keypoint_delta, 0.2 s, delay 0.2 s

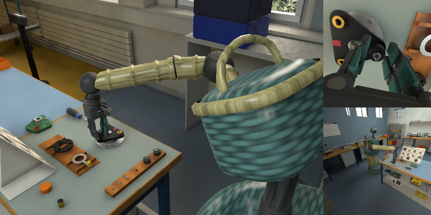R -287 732 998, 0 100 0, -76 0 -65, 34. Base. Camera 805, -2 53 85, 100 3 0

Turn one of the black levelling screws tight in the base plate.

R501501499474499478524499525
